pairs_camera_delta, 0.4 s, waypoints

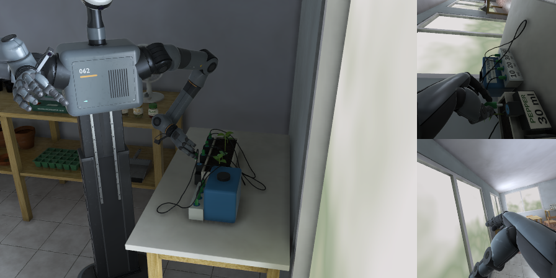R -409 -103 1050, 75 63 -20, -24 -2 -97, 96, tips 17 -13 122, 29 106 123, 6 107 125, -18 107 121. L -62 67 1838, 77 58 27, -17 -22 96, 1, tips 17 -34 124, 25 -58 125, 6 -45 64, -14 -43 56. Base. Camera 997, 1 -90 -43

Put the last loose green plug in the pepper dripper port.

R: position x=+0 y=+0 z=+0 | L: position x=+10 y=-1 z=+3 rotation rx=-3.5 ry=-1.9 rz=-4.8 grip=-1 thumb thumb_x=+3 thumb_y=-9 thumb_z=-2 index index_x=-1 index_y=+9 index_z=-3 middle middle_x=+0 middle_y=+0 middle_z=+0 ring ring_x=+0 ring_y=+0 ring_z=+0 | base forward=+0 left=+0 turn_left=+0.0
